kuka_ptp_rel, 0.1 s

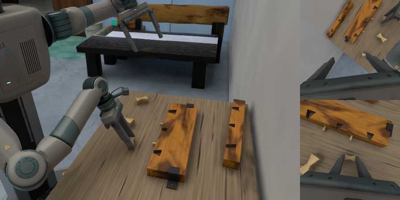R joints 53 4 -75 113 -146 103 62, 501 136 34, 38 20 -91, 48 -88 0, 45. L joints 102 96 -68 143 -86 98 14, 379 474 314, 42 10 -90, -45 -84 -30, 128. Torso joints 692. Base. Camera 986 -483 684, -46 73 -51, 85 52 -2

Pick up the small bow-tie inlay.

R: PTP_REL {A1 1.33, A2 0.01, A3 -0.14, A4 0.54, A5 1.39, A6 0.39, A7 0.99}
R: GRIP(30.8)
